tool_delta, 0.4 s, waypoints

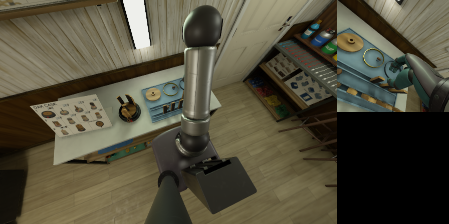R 141 678 567, 0 100 0, -35 0 94, 23, tips 15 27 125, 24 66 125, 6 66 126, -10 40 66, -21 39 60. Base. Camera 919, 0 90 43, 100 0 0

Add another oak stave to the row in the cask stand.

R498500575500500498501t500500500i500500500m500500500r500500500l500500500 B500500500
